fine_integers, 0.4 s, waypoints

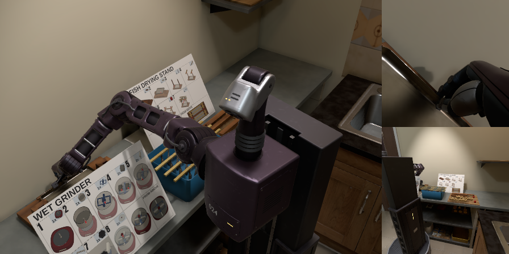R 289 -651 48, -15 -13 -98, 18 -98 11, 0, tips 12 36 104, 20 44 105, 5 45 105, -9 36 47, -19 36 42. Base. Camera 601 449 1079, -51 -62 -60, -77 64 1
28945,-65090,4770,29998,2574,-2466,0,1171,3554,10410,1964,4400,10534,452,4499,10519,-888,3593,4665,-1857,3559,4232,0,0,0

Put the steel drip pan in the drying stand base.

29233,-65169,4799,30025,2583,-2547,0,1272,4096,10212,1910,4152,10434,477,4301,10421,-905,3611,4641,-1826,3558,4229,66,-2,7
